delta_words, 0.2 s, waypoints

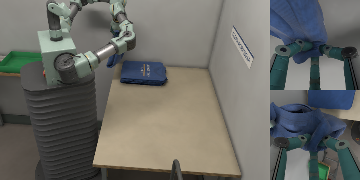R -87 757 1706, 2 89 45, -54 39 -75, 9, tips 0 -16 144, 5 6 142, -13 4 143. L -76 756 1878, 2 89 46, -100 0 5, 7, tips 0 16 144, 18 -3 143, 0 0 144. Base. Camera 1936, 2 58 81, 100 -4 0

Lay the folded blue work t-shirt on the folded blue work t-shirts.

R down 7 tipaway 0 open 1t500522487i479484481m525490483 L down 7 open 7t500481489i471510482m526515475 B500500500
